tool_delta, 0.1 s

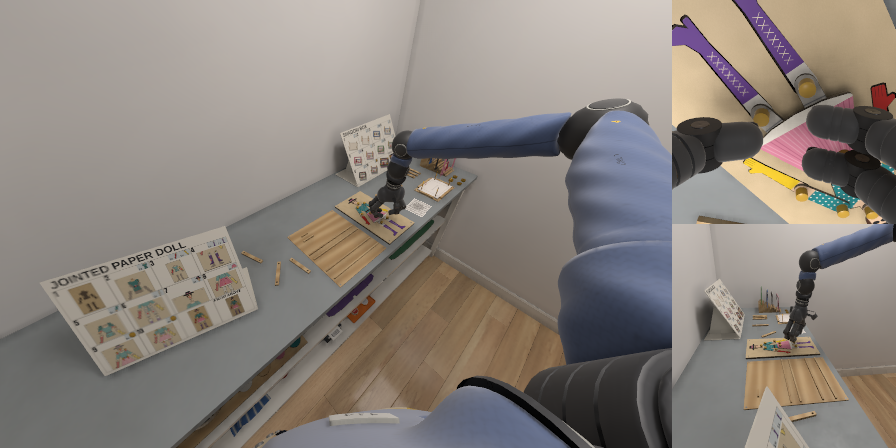R 223 682 774, -1 99 17, -100 0 -7, 25, tips 0 -25 159, 15 23 160, -15 23 160. Base. Camera 729, 0 69 72, 100 0 0

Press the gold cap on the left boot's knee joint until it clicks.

R495499463499504487538t500479513i500523516m500522516
